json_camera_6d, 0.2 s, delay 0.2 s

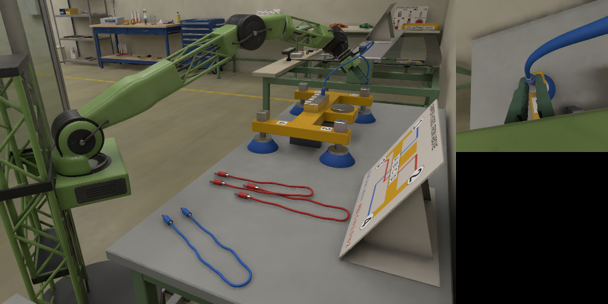R 607 -301 1534, 62 79 -1, -48 37 -79, 14. Base. Camera 533, -4 -91 -40
{"arm": {"position": [0.607, -0.301, 1.534], "rotation": [0.620, -0.496, -0.608, -0.483, 0.369, -0.794], "gripper": 0.014}, "base": [0.000, 0.000, 0.000]}

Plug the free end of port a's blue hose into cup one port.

{"arm": {"position": [0.607, -0.303, 1.533], "rotation": [0.633, -0.486, -0.603, -0.478, 0.367, -0.798], "gripper": 0.000}, "base": [0.000, 0.000, 0.000]}
